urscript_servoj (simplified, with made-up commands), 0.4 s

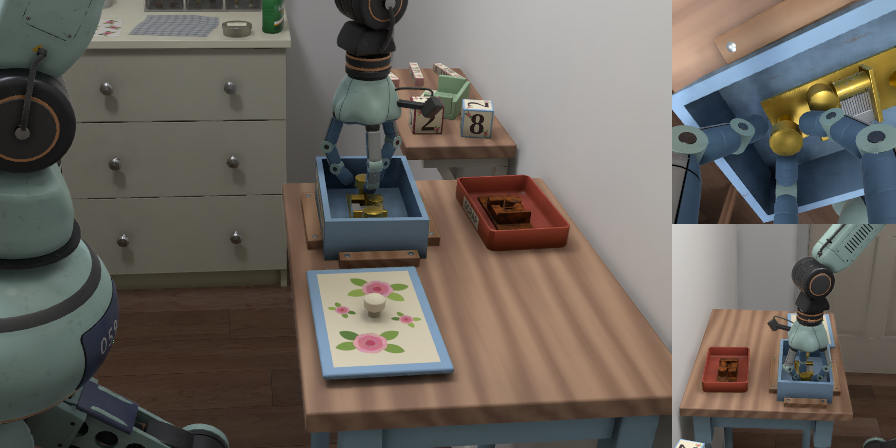R joints -24 12 116 -8 42 167, 366 168 45, 1 -1 -100, -74 -68 0, 30, tips 0 -22 146, 21 9 146, -18 13 145. Torso joints 149. Base. Camera 346 -911 541, -1 88 -47, 100 3 2
servoj([-0.4250, 0.2065, 2.0194, -0.1355, 0.7363, 2.9178])
rq_move(202)
set_thumb([0.000, -0.022, 0.146])
set_index([0.021, 0.009, 0.146])
set_middle([-0.018, 0.013, 0.145])
set_torso([0.149])
set_base([0.000, 0.000, 0.0000])

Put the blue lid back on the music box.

servoj([-0.4242, 0.1978, 2.0180, -0.1337, 0.7460, 2.9147])
rq_move(195)
set_thumb([0.000, -0.025, 0.146])
set_index([0.021, 0.012, 0.147])
set_middle([-0.021, 0.012, 0.147])
